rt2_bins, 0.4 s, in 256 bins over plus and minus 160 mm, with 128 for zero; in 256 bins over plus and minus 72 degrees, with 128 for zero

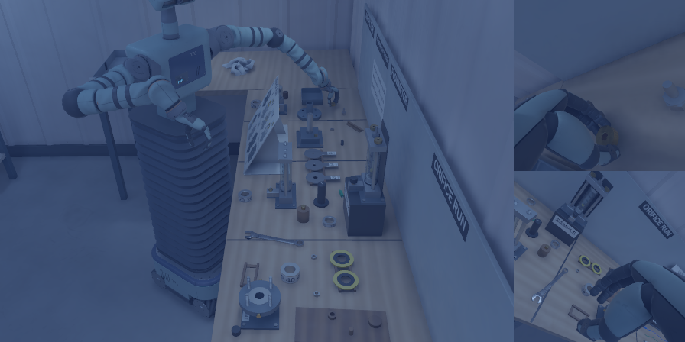R 470 -348 382, -1 0 -100, 94 34 0, 31, tips 13 18 104, 20 61 105, 5 61 106. L 307 742 26, 0 0 -100, -16 -99 0, 20, tips 13 -21 105, 20 -54 106, 5 -54 105. Base. Camera 1436 -1217 1148, -53 63 -56, 78 62 -4

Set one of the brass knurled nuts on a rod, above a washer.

0 128 128 128 128 128 128 157 128 128 128 128 128 128 128 128 128 140 97 177 127 128 119 242 128 125 127 128 131 127 128 130 128 128 128 128
